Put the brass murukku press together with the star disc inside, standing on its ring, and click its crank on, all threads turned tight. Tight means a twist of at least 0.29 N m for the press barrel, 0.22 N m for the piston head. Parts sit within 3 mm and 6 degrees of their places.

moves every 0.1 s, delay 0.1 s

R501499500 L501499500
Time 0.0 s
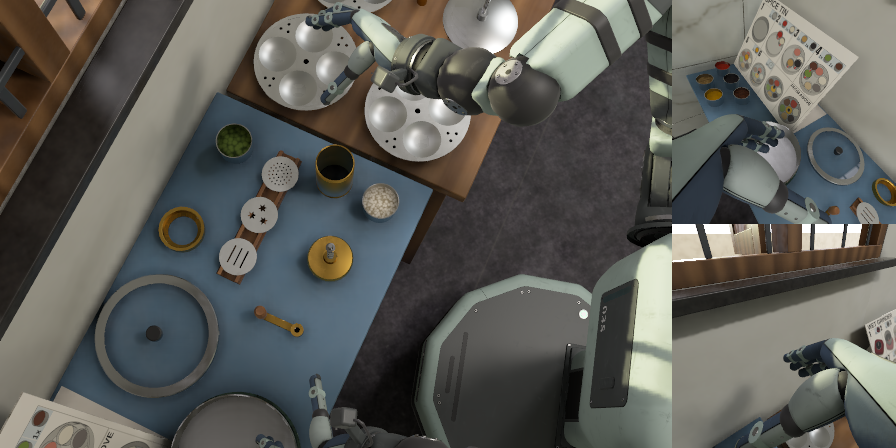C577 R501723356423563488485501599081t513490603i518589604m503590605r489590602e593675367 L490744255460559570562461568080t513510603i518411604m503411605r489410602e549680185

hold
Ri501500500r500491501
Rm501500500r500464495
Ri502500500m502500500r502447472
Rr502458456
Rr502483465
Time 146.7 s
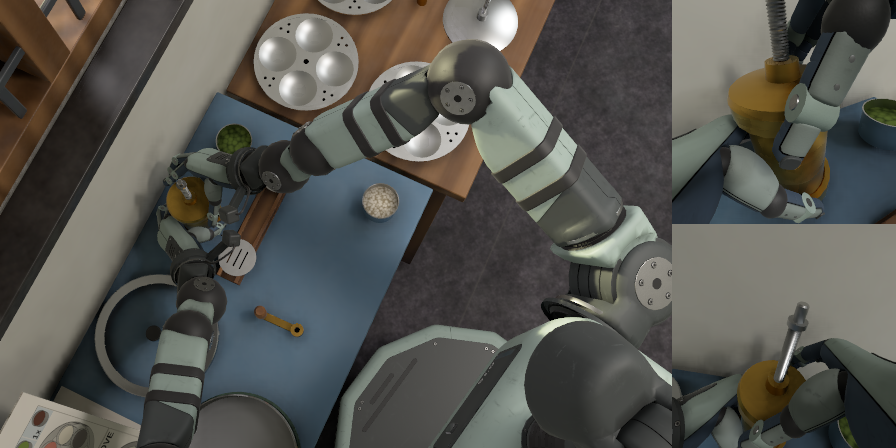C577 R452791332463582457425501566081t513493604i520584606m505588606r491534554e542705341 L451813333530574560589500455063t512499605i520424606m506422605r491464546e456735235

R496499502500449501500i500498499
R497498501500457500500t500501500i500497500m500496500
R499499500500468500500t499498500i500495500m500495500
R501499499500483500500m500495500
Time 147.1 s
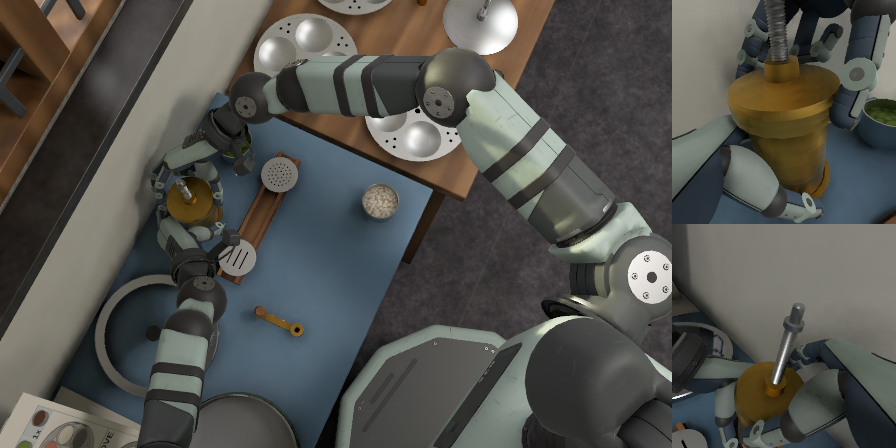C577 R451791333500582443400500499073t513496604i519580606m505581605r491534555e539721344 L451813333530574560589500455063t512499605i520424606m506423605r491464546e456735235

R502499499500497500500i500496500m500495500
R502498498500510500500i500501500m500495500
R503499499499521500500m500499500
R505500499500533500500t500507501i500497500m500498500
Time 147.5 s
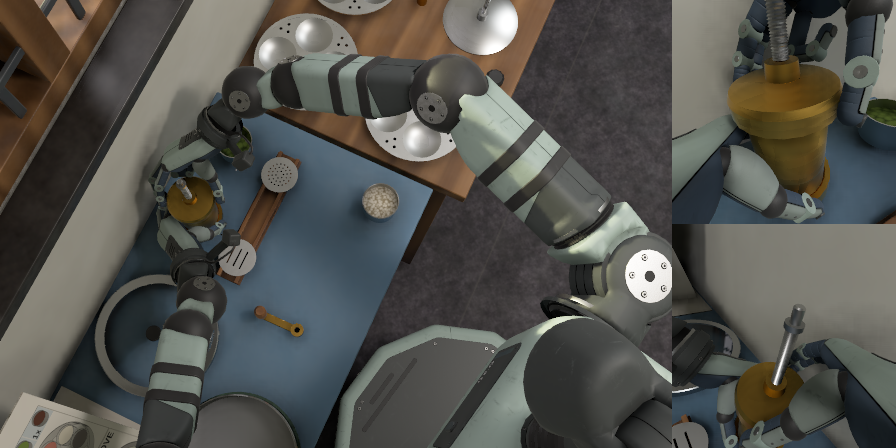C577 R451791333497582443400500505071t512495604i519579605m505577605r491534555e539720344 L451813333530574560589500455063t512499605i520424606m506422605r491464546e456735235

R506500498500544500500t501516502i500492501m500494500r500500498
R507500497500550500500t501524501i500488500m500489499e505473493
R506500496501553500500t502521501m500489499r500500498e492482483
R505499495501546500500t501508501i499495500m500495500r500500501e480491475
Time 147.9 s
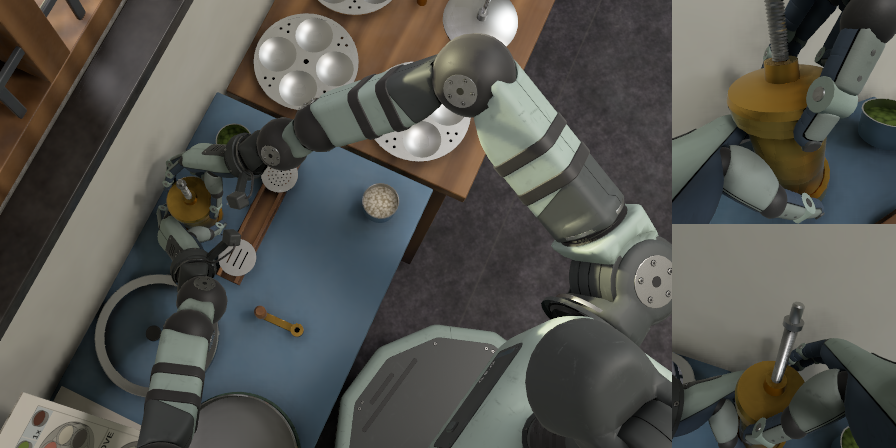C577 R452791333459582460431501573065t512499605i520577605m505577605r491534553e542705342 L451813333530574560589500455063t512499605i520424606m506422605r491464546e456735235

R503499495501535501500t499498500i499500500m500501500
R502499497501520501500i499501500
R501499498500506500500t500498500i500501500m500501500
R500499500500493499500i500501500m500501500
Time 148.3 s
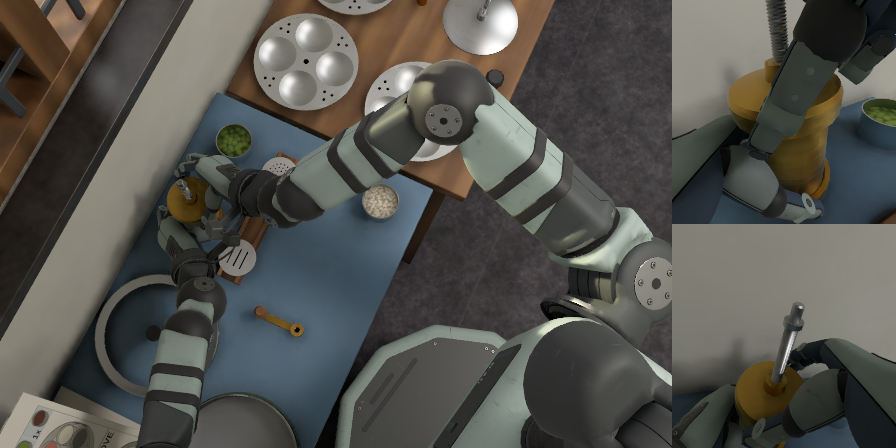C577 R453791332448582477458499591070t511497605i520579605m505579605r491534554e537704335 L451813333531574560589500455063t512499605i520424606m506423605r491464546e456735235

R500500501500483500500t500498500i500501500m500502500
R499500502499469500500t500495499i500506500m500506500
R497500503499455499500t501499499i500505500m500499500r500500501 Lt504461494
R496498503500448500500t501504500i500495500m501500500
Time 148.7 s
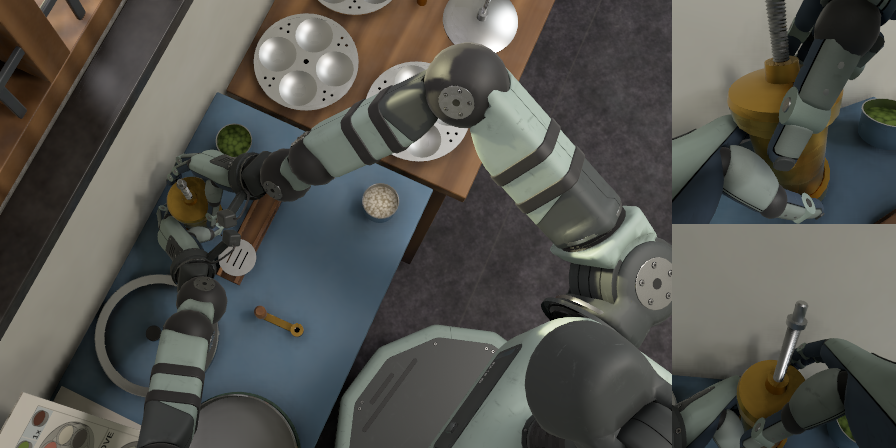C577 R452791332459582460430501572078t512494604i520584605m505583605r491534555e541705340 L451813333530574560589500455063t512499605i520424606m506423605r491464546e456735235

R496498502500448501500i500494500m500501500
R496498501500454501500t500505500i500496500m500502500
R498499501500464500500t500499500i500496500
R500499500500477500500t500499500i500495500
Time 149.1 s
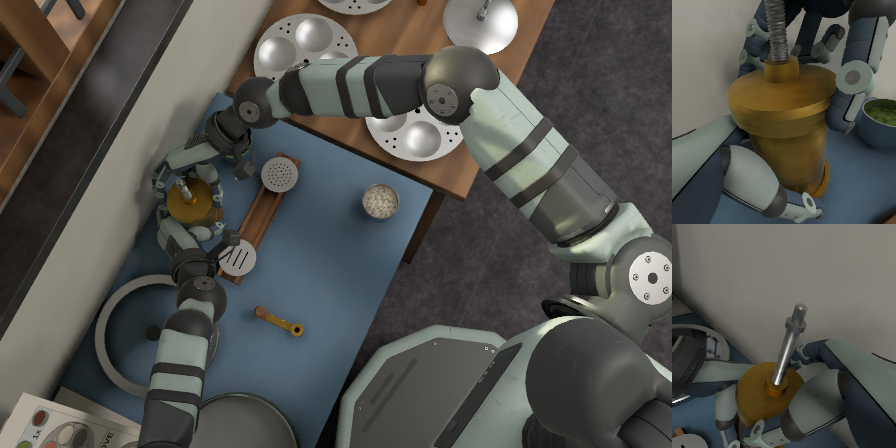C577 R451791333495582443400500509071t513497604i520579605m505583605r491534555e541716345 L451813333530574560589500455063t513499605i520424606m506423605r491464546e456735235

Rt500506501i500498500m500497500
R502500498500499500500t500517501i500494501m500493500r500500498
R502499498t501525500i499489501m500489500
R501499499500501500500t501524500i499487501m500490500r500500498
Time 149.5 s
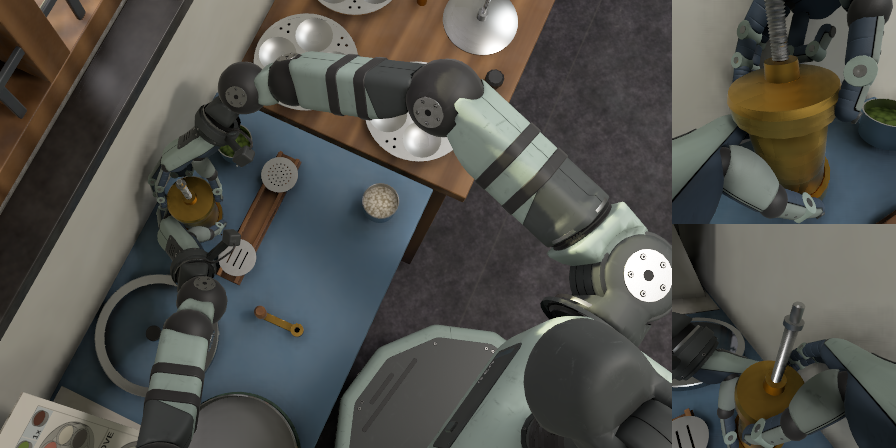C577 R452791333503582443400500495066t512500605i520579605m505579605r491534554e538723344 L451813333530574560589500455063t513499605i520424606m506423605r491464546e456735235

Rt502524499i499484500m500490499r500500498
Rr500500498
Rr500500498
R501499499500502500500i499486500m500492500r500500498
R502499498500511500500
R503499498500523501500r500500498
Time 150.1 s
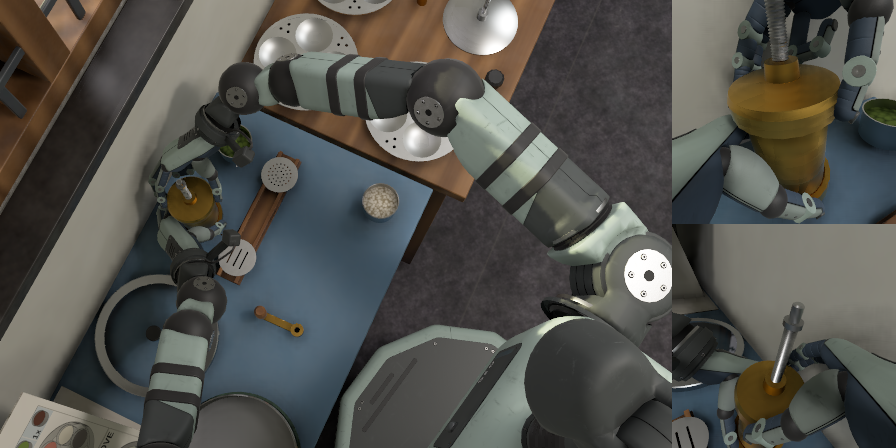C577 R451791333501582443400500499065t512500605i520577605m505578605r491534551e539720344 L451813333530574560589500455063t513499605i520424606m506423605r491464546e456735235

R504499498500536501500
R505500497500546500500t503525499r500501498
R506500496500551500500e501475490
R505500496501552500500t502520500i499489500m500494500e488485481
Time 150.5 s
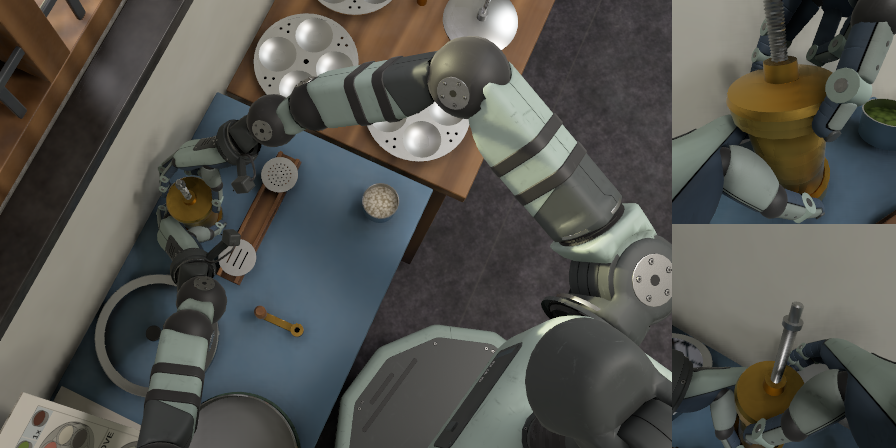C577 R452791333474582449411500545065t512500605i520577605m505578605r491534549e543709344 L451813333530574560589500455063t513499605i520424606m506423605r491464546e456735235

R504500496501544501500t501507501i499496501m500497500e479493475
R503499496501532501500t500499500i499500500m499500500r500499501e478500475
R501499497500517500500i500500501m500501500
R501499499500504500500t500499500i501500500
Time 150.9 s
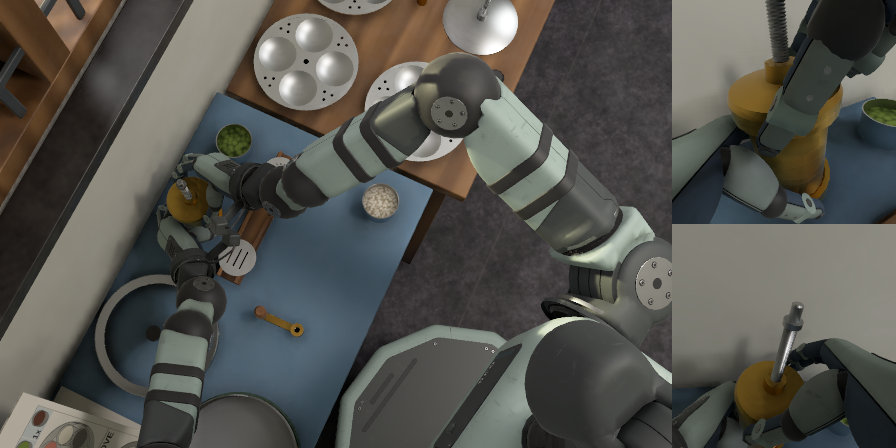C577 R453791332448582475457500590068t512498605i520579605m505579606r491535549e537704335 L451813333530574560589500455063t512499605i520424606m506423605r491464546e456736235

R501500501500491500500i501500500
R500500502500480500500t500498500i500502500m500502500
R498500502500466499500t500494500i499507500m500507500r500500502
R496499502499453499500t501500500i499502500m500499500r500500506
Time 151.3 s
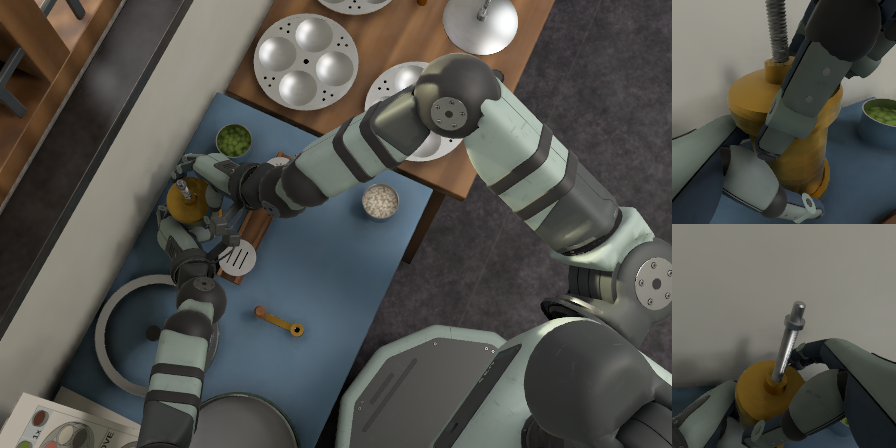C577 R452791332452582469445500584071t512497605i521580606m505580606r491534549e539704338 L451813333530574560589500455063t512499605i520424606m506423605r491464546e456736235

R496498503499448500500t501505500i500496500
R497498503500449501500i500496500r500500504 Lt505461494m499521497
R497499501500456501500t500499500i500497500m500496500
R498499500500466500500t500499500i500497499m500496499
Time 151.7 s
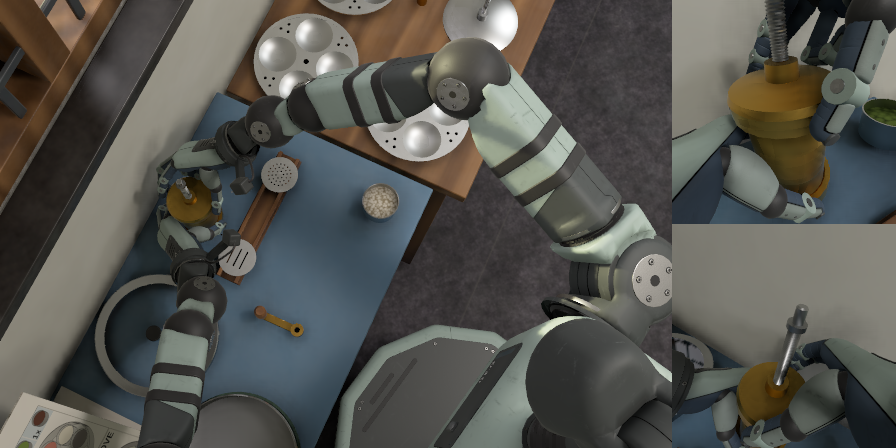C577 R451791333489582444402500519070t513498604i520580606m505580606r491534555e541717345 L451813333530574560589500455063t513499605i519424606m506423605r491464546e456735235

R500499499500480500500i500496500m500496500
R502499499500494500500i500496500m500501500
R503499499499507500500t500507501m500497500
R504499499499518500500t500517502i500493501m500492500r500500498
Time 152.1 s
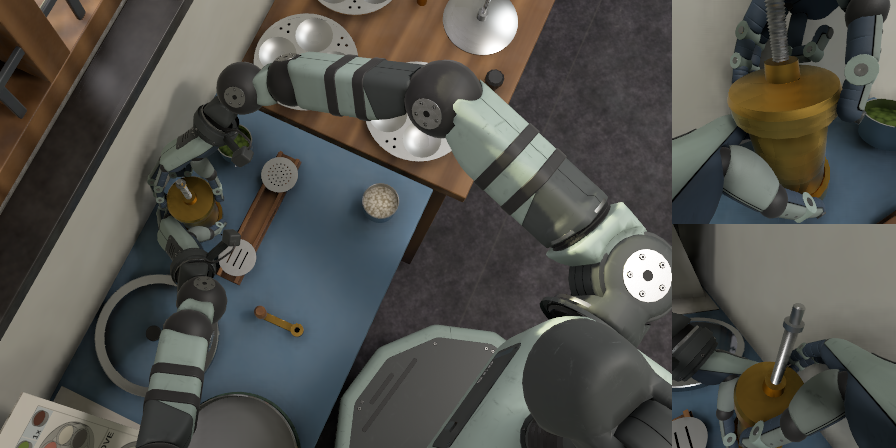C577 R451791333503582443400500495069t513496604i520577605m505578605r491534555e538723344 L451813333530574560589500455064t513500605i519424606m506423605r491464546e456735235

R504500499500531500500t501525501i499489501m500487499
R505500498500542500500t501525500i499488500r500500497
R506500497501549500500t501524500m500487498
R506501496501553500500r500500498e493479484
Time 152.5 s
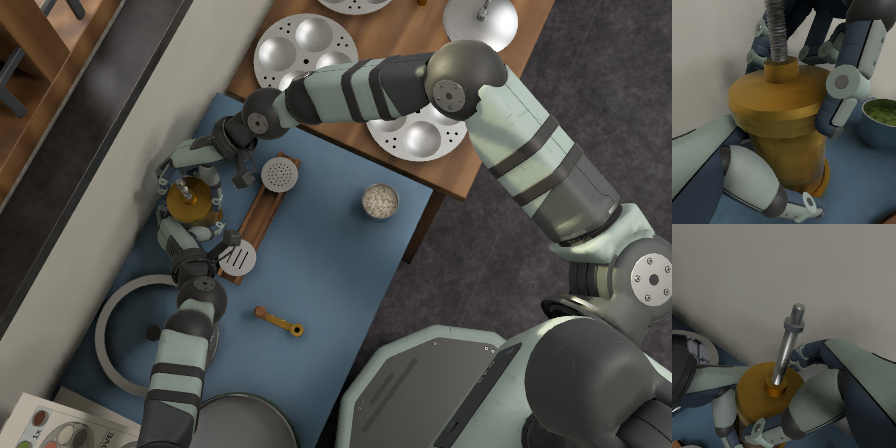C577 R452791333479582446407500537065t512499605i520577606m505577605r491534553e543710345 L451813333530574560589500455063t513499605i519424606m506423605r491464546e456736235

R505500496501548500500t501512501i499494501m500493500 Lt503461494
R504499496501537501500t500499500i500500501m500500501r500500501
R502499497501523501500m499500500
R501499499500509500500t500499500i499500500m500500499
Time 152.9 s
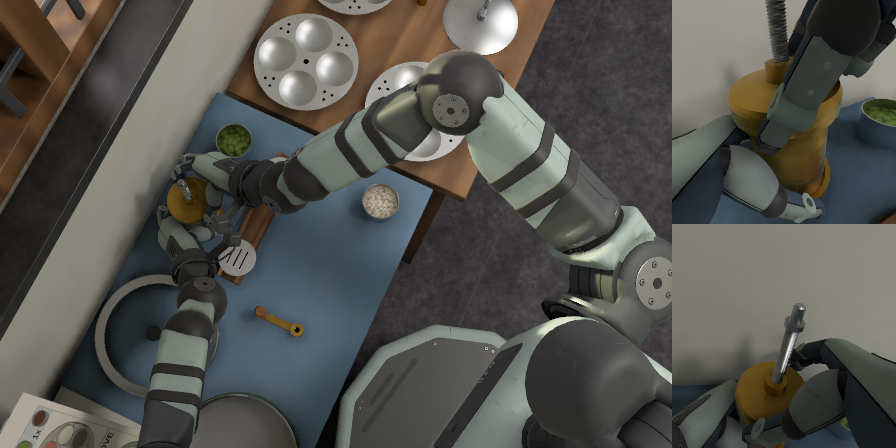C577 R453791332450582472451500587067t513499605i521578606m506578606r491534552e538704336 L451813333530574560589500455063t513499605i519424606m506423605r491464546e456735235

R500500500500496499500t500499500
R500500501500484500500t500499500i500501500m500501500
R499500502499471500500t500495500i500505500m500505501
R497500503499458499500t500494499i500509499m500510500r500500501
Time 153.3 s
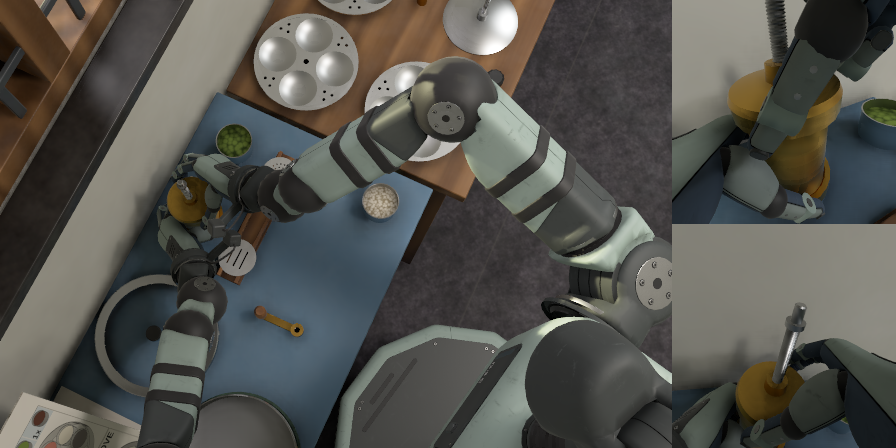C577 R452791332452582468444500583071t512496605i520580606m505580605r491534553e540704339 L451813333530574560589500455063t513499605i519424606m506423605r491464546e456735235

R496499503500450500500t500504500i500498500m500496500r500500503
R496498502500448501500t500505501i500496500m500497500
R497498501500452501500t500505500m500496500
R497499500500461500500t500499500i500497500m500496500
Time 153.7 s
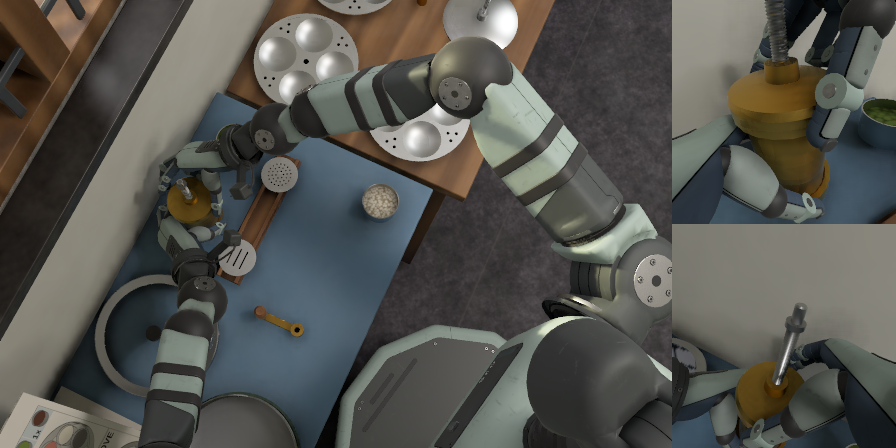C577 R451791333480582446406500535072t513496605i520581606m505581606r491534555e542711344 L451813333530574560589500455063t513499605i519424606m506423605r491464546e456735235

R499499499500474500500i500496500
R501499499m500496500
R502499499500502500500i500502500m500495500
R503499499500514500500t500503501i499500500m500499500
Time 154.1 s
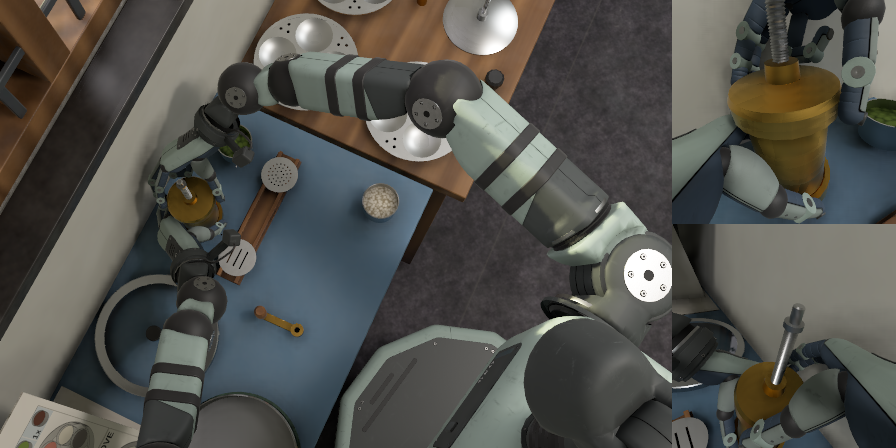C577 R451791333503582443400500495070t513495605i520578606m505578606r491534556e538723344 L451813333530574560589500455064t513500605i519424606m506423605r491464546e456735235

R504499499500526500500t500513502i499495501m500495500r500500498
R505500499500538500500t501522502i499490501m500490499
R506500498500547500500t501524501i500489500m500488498r500500497
R506500496500552500500m500487498e499476488 Lt502461494i498518499m501521497
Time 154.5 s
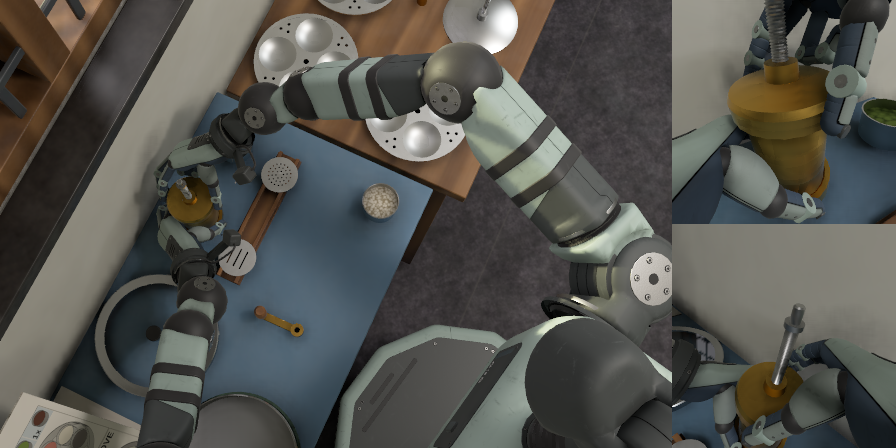C577 R452791333482582445405500531066t512499606i520577606m505578606r491534554e542712344 L451813333530574560589500455063t513499605i519424606m506423605r491464546e456735235

R505500496501550500500t501514501i499492500m500491499
R504499496501541500500t500504500i499498500m500497500r500500501
R502499496501529501500t500499500i499500500m500500501
R502499498500515501500i500501500m500501500
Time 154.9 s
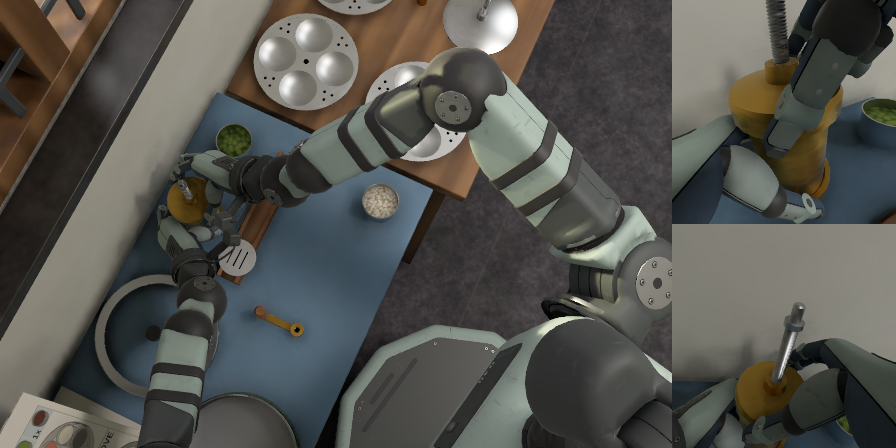C577 R452791332452582470447500585066t512499605i520578606m506578605r491534553e539704337 L451813333530574560589500455064t512500605i520424606m507423605r491464546e456735235

R501499499500501500500t501499500i500501501
R500500500500489499500i500501501m500501500
R499500501500478499500t500497499i500503500m500503500
R498500502499463499500t500495499i500505499m500508500r500500501
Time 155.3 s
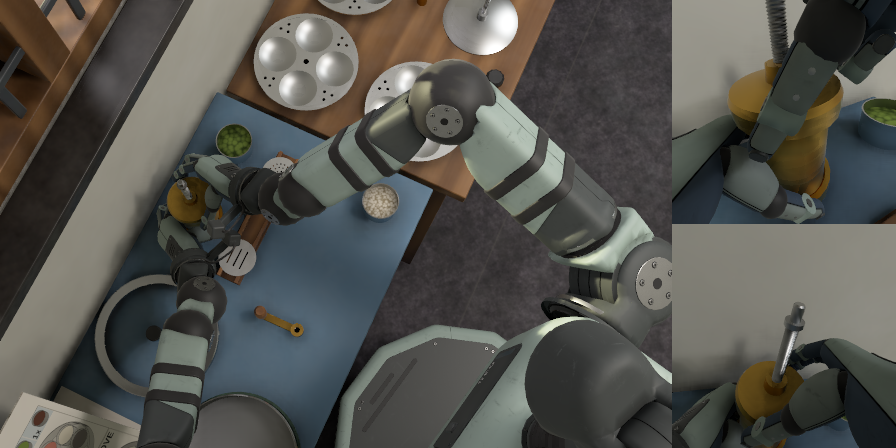C577 R452791332451582471448500586071t512497605i520580606m506581606r491534554e539704337 L451813333530574560589500455064t512500605i520424606m507423605r491464546e456735235

R496499503499451500500t500500499i500501499m499499499r500500502
R496498503500448501500t500505500i500497500
R496498502500450501500i500496500m500496500
R497499501500457500500t500499500i500496500m500495500
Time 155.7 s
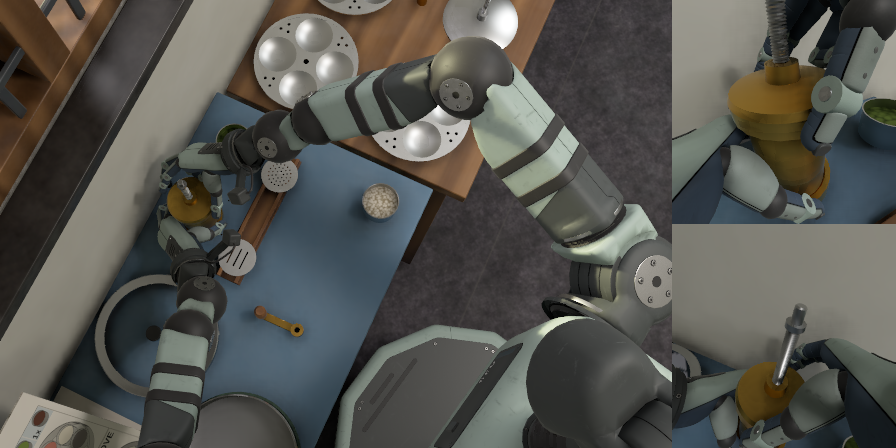C577 R452791332476582448409500542073t513496604i520582606m505581605r491534555e543709344 L451813333530574559589500455064t512500605i520424606m507423605r491464546e456735235

R499499500500467500500i500496499m500494500
R500499499500483500500i500496500m500495500
R502499499500497500500t500501500i501500500m500499500
R503499498500510500500t500510501i500496500m500496500r500500499
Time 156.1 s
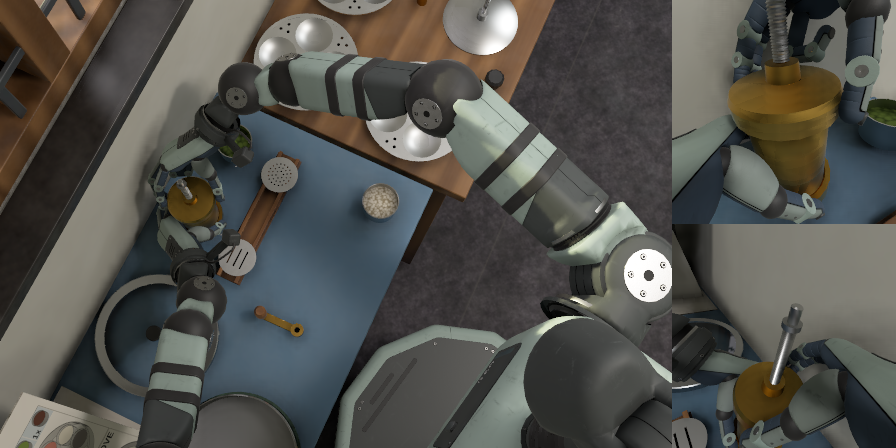C577 R451791333503582443400500496069t513495604i520577605m505577605r491534556e538723343 L451813333530574560589500455064t512500605i520424606m507423605r491464546e456735235

R504499499500520500500t500519502i499492501m500492500r500500497
R504499498500533501500t501525501i499488501m500488499
R505500498500543501500m500487499r500500498
R506501497500550500500t503524500i499488500r500500498e504474492 Lt504460494m499520497
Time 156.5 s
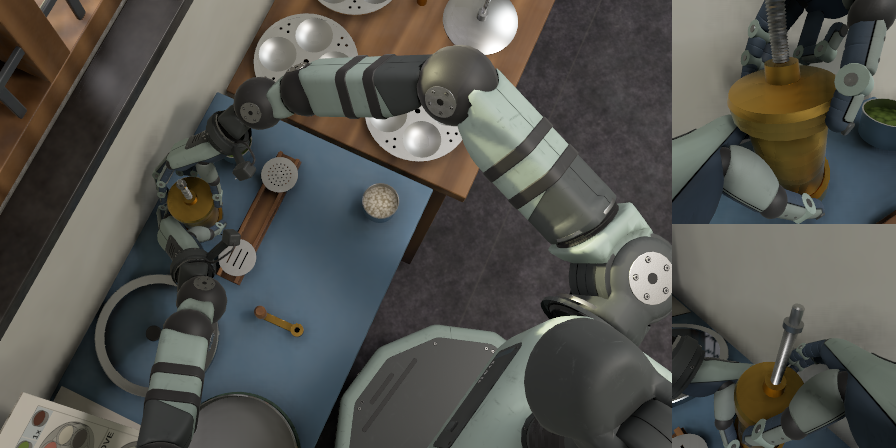C577 R451791333486582445403500524065t512498605i520576606m505576605r491534553e541713344 L451813333530574560589500455064t512500605i520424606m507423605r491464546e456735235

R506501495500553499500t502522501i499489500m500489499r500500498
R505500495501546500500t501510501i499495500m500495500r500500499
R503499495501535501500t499500500i499500500m499500500r500500501
R502499496500520501500t499499500i500500501m500501500
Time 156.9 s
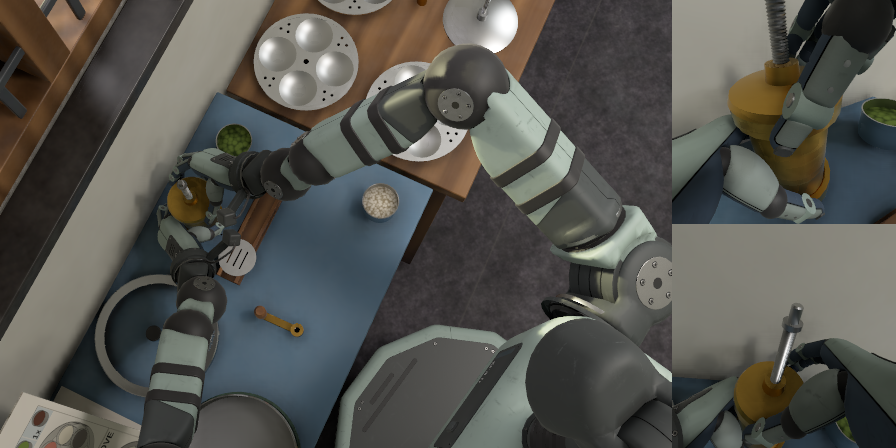C577 R453791333453582467443500582065t512499605i520577606m505577605r491534551e540704338 L451813333531574559589500455064t512500605i520424606m506423605r491464546e456735235

R501499498500506500500t500499500i500500501
R500500500500493499500t500499500i500499500
R500500501500483500500t500498500i500501500m500501500
R499501502499469500500t500495499i500506500m500506500r500500501
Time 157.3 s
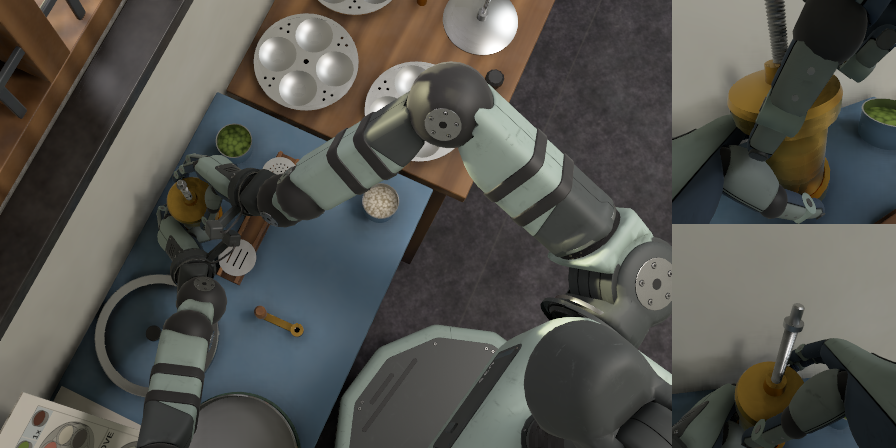C577 R452791332449582474454500589069t511497605i520579606m505579605r491534552e537703335 L451813333530574560589500455064t513500605i520424606m506423605r491464546e456735235

R497500502499455499500t501498500m500502500r500500503
R496498503500448500500t501504500i500498499m500501500
R495498503500448501500i500497499m500500499
R497499502500454501500i500497500m500501500
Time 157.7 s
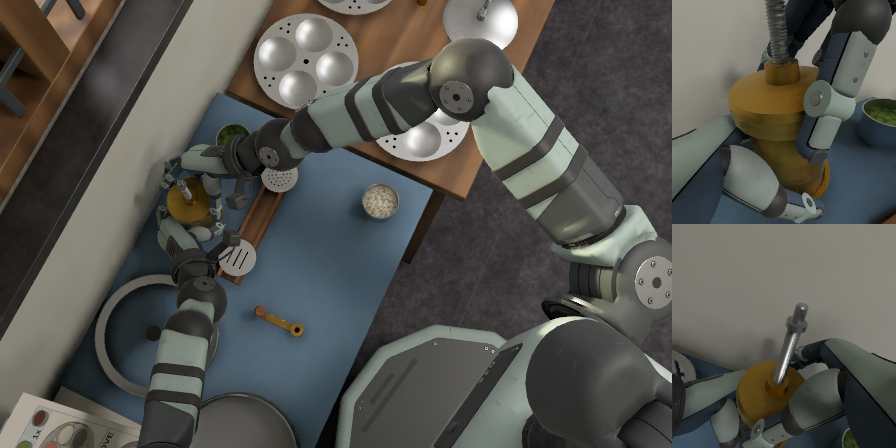C577 R452791332473582450412501548075t512495605i520583606m505582605r491534555e543708343 L451813333530574560589500455064t513500605i520424606m506423605r491464546e456736235

R498499500500463500500t500498500i500496500
R500499500500477500500i500495500
R501499499500492500500
R502499499t500504501i499500500m500498500
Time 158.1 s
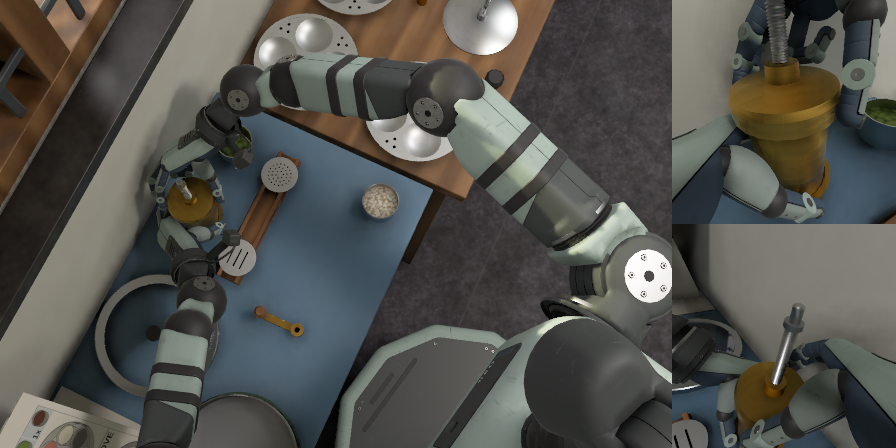C577 R451791333502582443400500496073t512495605i520578605m505583605r491534555e538723343 L451813333530574560589500455064t513500605i519423606m506423605r491464546e456735235

Rt501514502i499495501m500494500r500500498
R502499499500501500500t501523502i499490501m500489500
R501499499t501523501i499488501m500490500r500500498
Rt501522500i499486500m500491499r500500498
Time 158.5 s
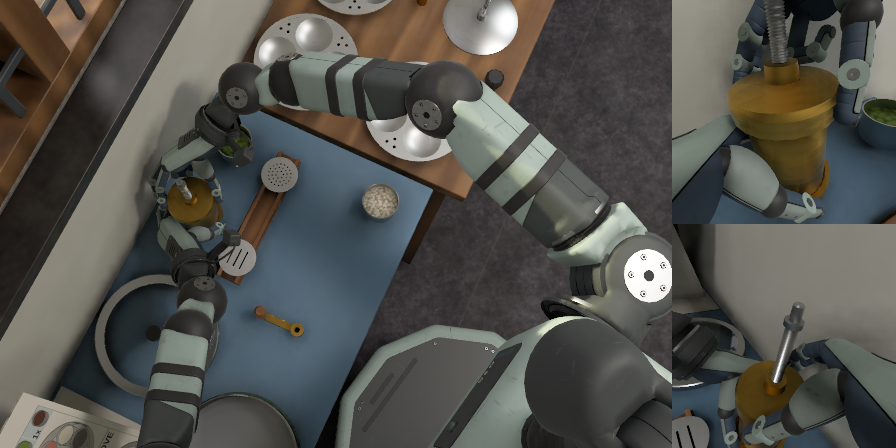C577 R452791333503582443400500496066t512499606i520578606m505579605r491534554e538723343 L451813333530574560589500455064t513500605i519423606m506423605r491464546e456735235

Rr500500498
R501499499500502500500r500500498
R501499499500511501500r500500498
R503499499500523501500
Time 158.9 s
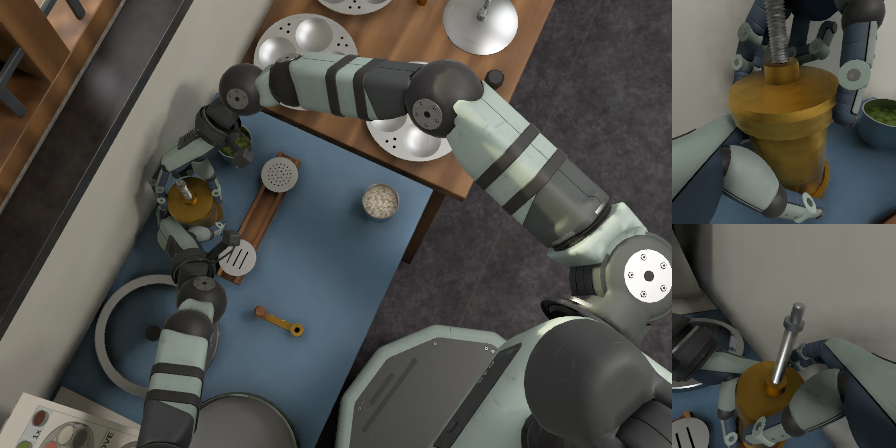C577 R451791333501582443400500499065t512499605i520577606m505577605r491534551e538723343 L451813333530574560589500455064t513500605i519423606m506423605r491464546e456735235

R504499498500536500500t502523500i499488500m500493500r500501498
R505499498500546500500
R506500497500552500500e501473489
R506500496501552500500t502518501i499490501m500494500r500500498e488484480
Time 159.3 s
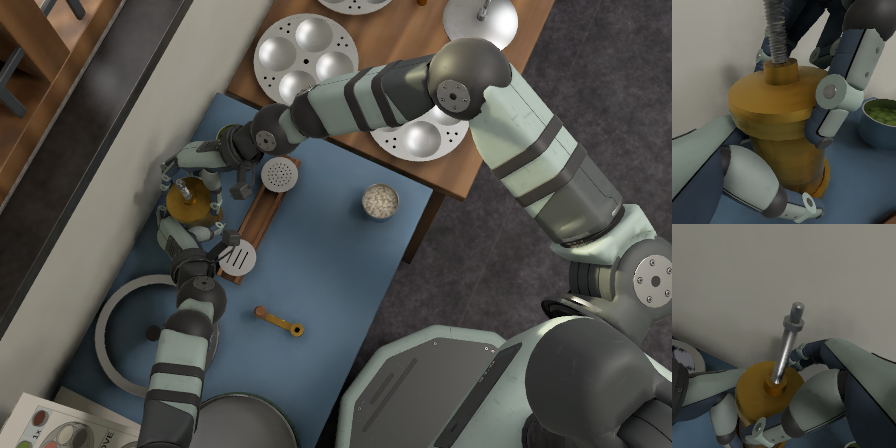C577 R452791333470582451416501554065t512499605i520577605m505577605r491535549e543708343 L451813333530574560589500455064t513499605i519423606m506423605r491464546e456735235

R504499496501543500500t501507501i500496500m500498500r500500499
R503499496501531501500t500499500i500499500m500499500r500500501
R502499498501517501500t500499500i499500500m500500499
R501499499500504500500t500499500m500501500 Lt503461494
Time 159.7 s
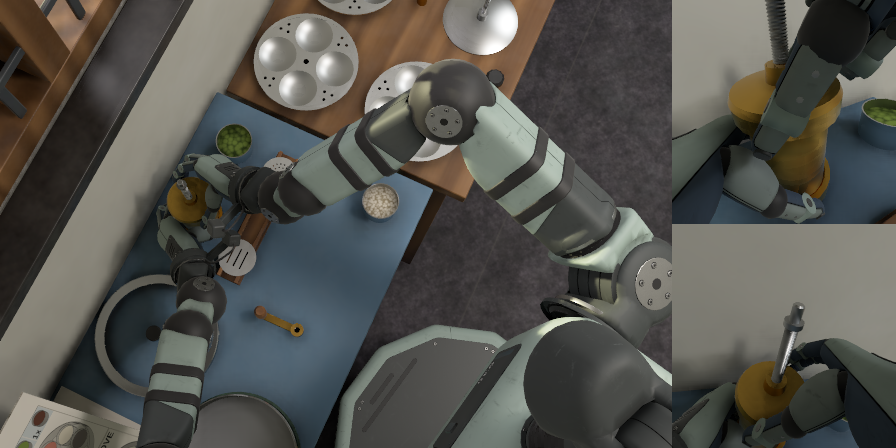C577 R452791332448582476457499590068t511498605i520579605m505579605r491535549e537704335 L451813333530574560589500455064t513500605i519424606m506423605r491464546e456735235

R500499500500491499500t500499500i500501500
R499500501500480499500t501498500i500502500m500502500
R498501502499465499500t501495499i500508500m500507500r500499501
R497500503499453500500t501500500i500501501m500499500r500499506
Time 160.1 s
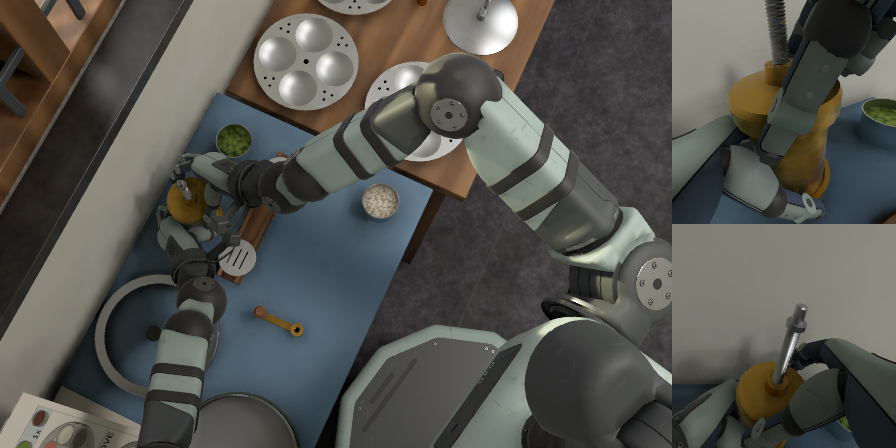C577 R452791332455582466440500580073t512495605i520581605m505581605r491535549e538703337 L451813333530574560589500455064t512500605i519424606m506423605r491464546e456735235

R497498504499449501500t501504500i500496500m500495500
R497498502500450501500i500497500m500495500
R497499501500456500500t500499500m500495500
R498499500500465500500i500499499m500495500
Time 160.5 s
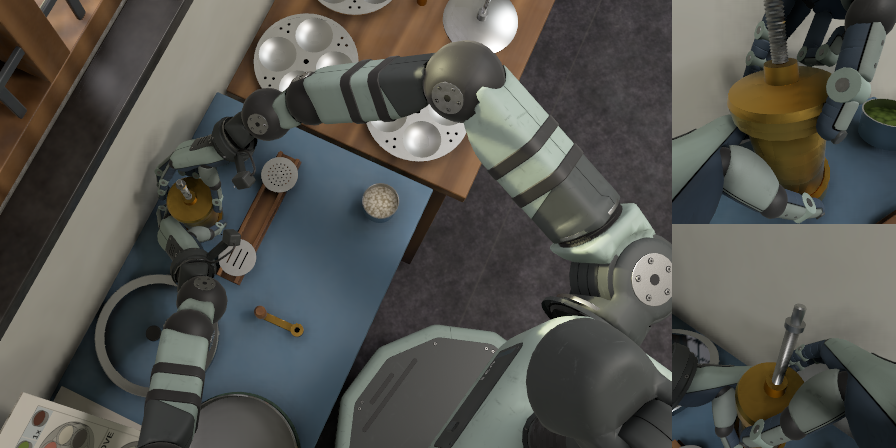C577 R451791333488582444402500521071t513496605i520581606m505578605r491534555e542712344 L451813333530574560589500455064t513500605i519424606m506423605r491464546e456735235

R500499499500479500500m500499500
R502500499500493500500i500496500m500501500
R502499498500506500500t500499500i500496500
R503499499500517500500i500495500
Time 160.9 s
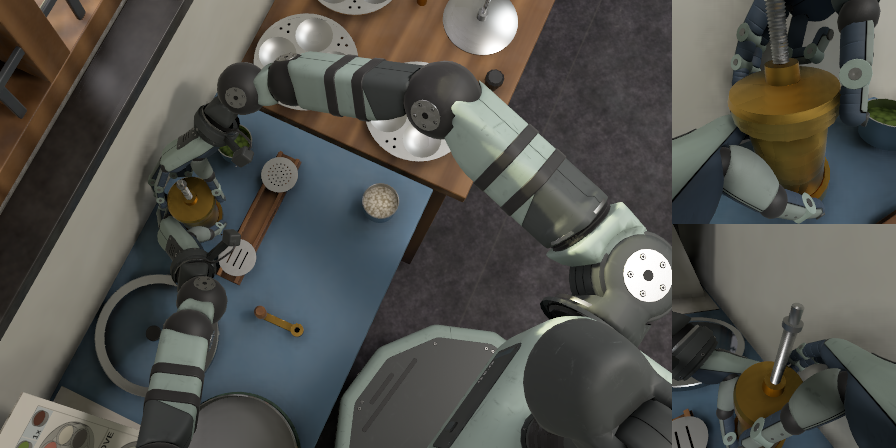C577 R451791333502582443400500496071t513494605i520578605m505578605r491534555e538723343 L451813333530574560589500455064t513500605i519424606m506423605r491464546e456735235

R504499499500529501500t500505501i500498500m500497500
R505500499500540500500t500515503i499495501m500493500r500500498
R506500498500547500500t500523503i499490501m500489499
R506500496500551500500t501523502i499489501m500489499r500500498
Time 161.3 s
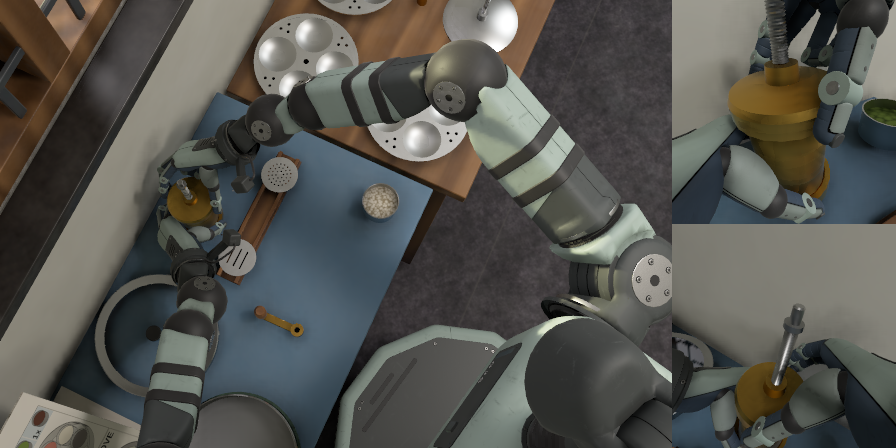C577 R452791333475582448410500543067t512497605i520577606m505577605r491534554e542711344 L451813333530574560589500455064t513500605i519424606m506423605r491464546e456735235

R505500496501549500500t501513502i500493500m500493499e485487477
R504500496501539500500t500501500i500499500m500499500r500500501
R502499496501527501500t500498500i500501500m500501500
Rt500498500
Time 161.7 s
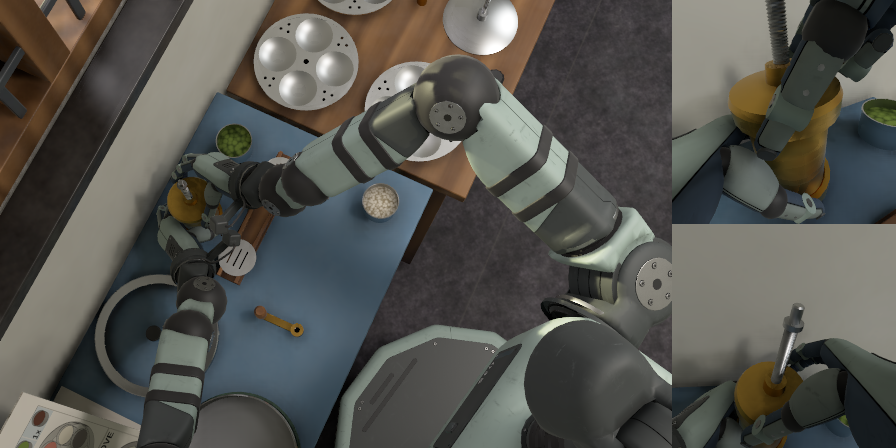C577 R452791332449582473453500588068t512497605i520578606m505578605r491534554e538703336 L451813333530574560589500455064t512500605i519424606m506423605r491464546e456736235

R501499499500498500500t500498500i500501500m500501500
R501500501500486499500t500498500
R499501502500474499500t500498499i499504500m500504500
R497500502499460499500t500497499i499508499m500508500r500500501
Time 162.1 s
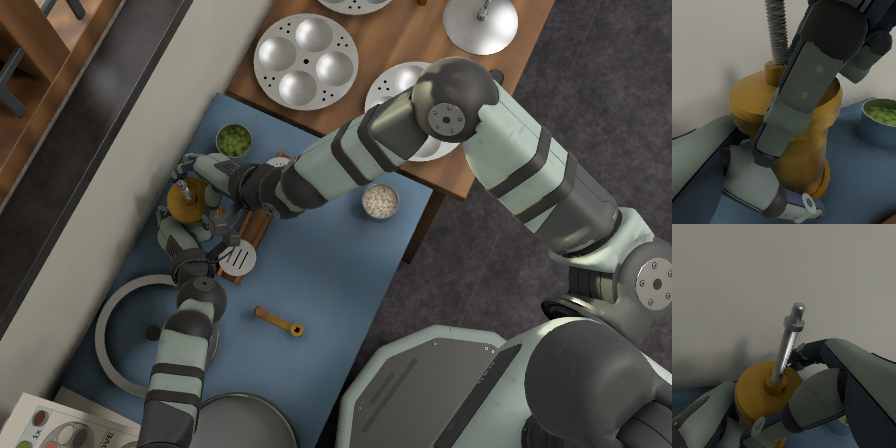C577 R452791332452582469446500584072t512495605i520580606m505580605r491534554e538703335 L451813333530574560589500455064t512500605i519424606m506423605r491464546e456735235

R496499503499451500500t500501500i500498500m500501500
R496498503500449501500t500506500i500496500m500501500
R497498501500452501500i500495500m500501500
R498498500500460500500t501500500i500496500
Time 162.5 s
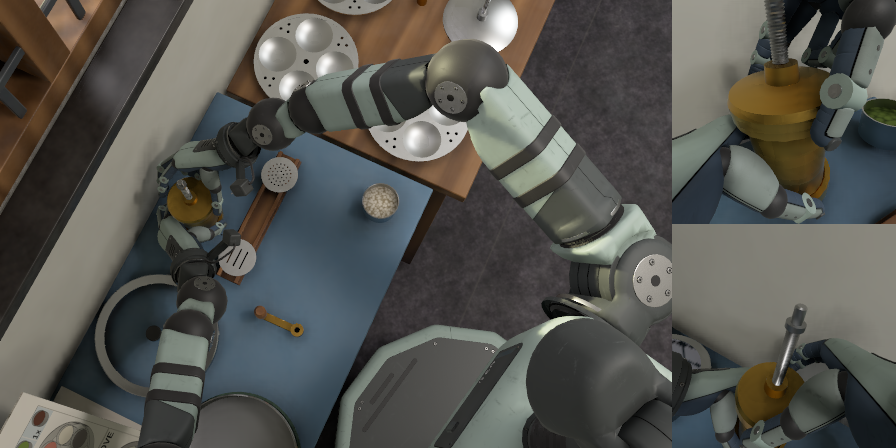C577 R451791333487582444403500522072t512497604i520579606m505584606r491534555e541714344 L451813333530574560589500455064t513500605i519424606m506423605r491464546e456735235

R498499500500470500500t500498500i500496500
R500499500500485500500t500503501i500501500
R502500499500499500500t500514501i500498500m500496500r500500499
R503499499499511500500t500522501i499492501m500491500r500500497
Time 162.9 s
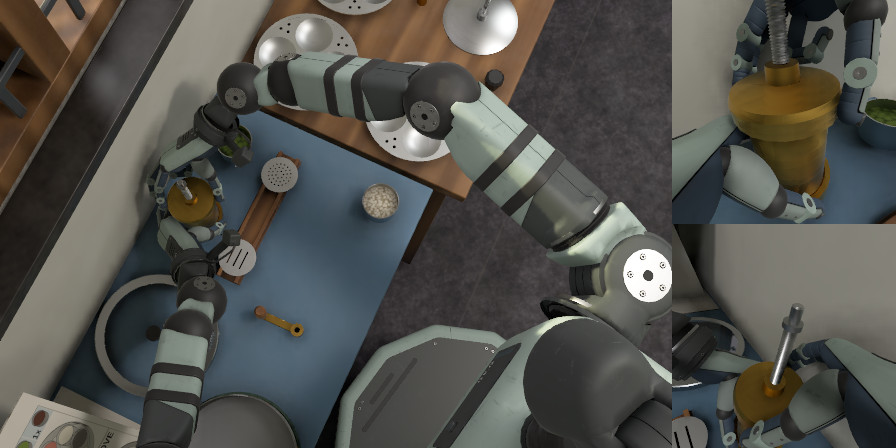C577 R451791333503582443400500495073t513496605i520578605m505585606r491534555e537723343 L451813333530574560589500455064t513500605i519424606m506423605r491464546e456735235

R503499499499521500500t501526500i499488501m500489500
R503499498500534501500i499487501r500500498
R504500498501543500500t502524499i499485500m500493500r500500498
R505500497501549500500r500500498
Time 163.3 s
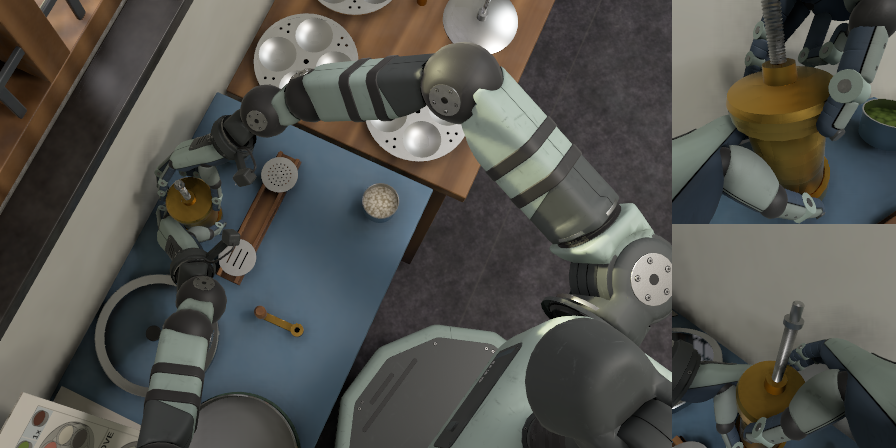C577 R452791333477582448409501542066t512500605i520578606m505579606r491534552e542709343 L451813333530574560589500455064t513499605i519423606m506423605r491464546e456735235

R505500496501552500500t502522499i499487500m500494500
R504500496501546501500t501510501i499494501m500497500e482491476 Lt502461494
R503499497501535501500t500499500i499500500m499500500r500500501
R502499498500520501500i500501500m500501500
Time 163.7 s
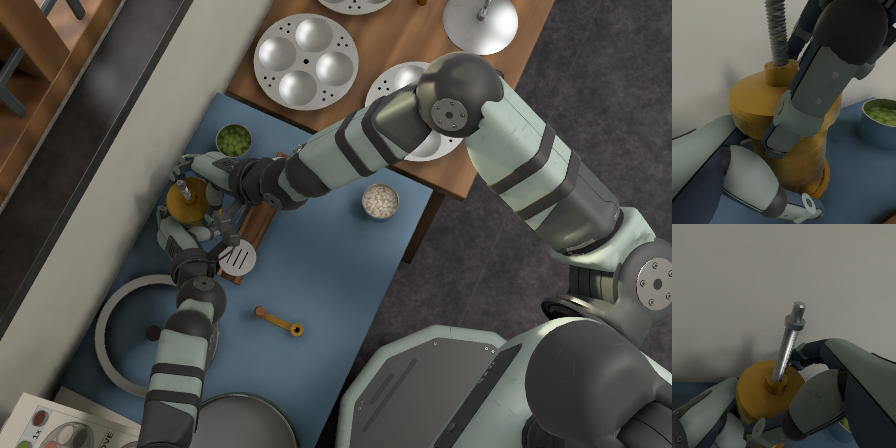C577 R452791332451582470448500586067t512500605i520579606m505579606r491534550e539703337 L451813333531574560589500455064t512499605i519423606m506423605r491464546e456735235

R501499499500507500500
R501499501500493499500t501500500i500501500m500501500
R500500502500482500500t500499500i500502500m500502500
R499501503500469500500t500495500i500505500m500507500r500500501
